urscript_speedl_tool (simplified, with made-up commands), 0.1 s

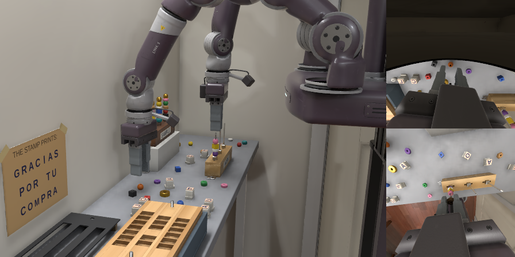R 71 283 1231, 1 100 1, 20 -1 98, 16. L -126 367 1093, 1 100 1, 42 -1 91, 26. Base. Camera 424, 1 23 97, 100 -2 0

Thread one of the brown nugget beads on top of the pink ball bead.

right: speedl(in_tool([0.002, -0.001, 0.059, 0.00, 0.00, 0.00]), a=5)
right: rq_move(224)
left: speedl(in_tool([0.000, 0.000, 0.000, 0.00, 0.00, 0.00]), a=5)
left: rq_move(183)
set_base([0.000, 0.000, 0.00])
